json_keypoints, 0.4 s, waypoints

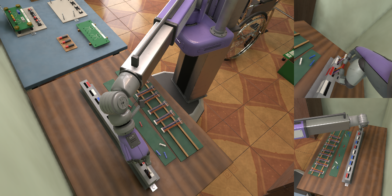R 584 583 910, -3 4 -100, -16 99 5, 3, tips 18 30 104, 18 65 105, 7 32 70, -8 29 64, -17 31 57. Base. Camera 707 788 1593, -30 -50 -81, -90 43 7
{"arm": {"points": [587.6, 577.6, 1030.2, 585.7, 571.0, 909.8, 582.0, 594.1, 910.9], "thumb": [17.9, 30.2, 104.4], "index": [17.9, 64.6, 105.2], "middle": [6.9, 32.5, 69.6], "ring": [-7.9, 28.9, 64.2], "little": [-16.9, 30.8, 56.9]}, "base": [0.0, 0.0, 0.000]}

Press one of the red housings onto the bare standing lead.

{"arm": {"points": [587.4, 577.3, 1021.2, 585.3, 572.4, 900.9, 582.1, 592.2, 901.8], "thumb": [18.1, 36.2, 101.5], "index": [18.8, 57.5, 102.0], "middle": [6.8, 32.5, 70.3], "ring": [-8.5, 29.4, 62.6], "little": [-16.1, 30.8, 58.1]}, "base": [0.1, 0.0, 0.000]}
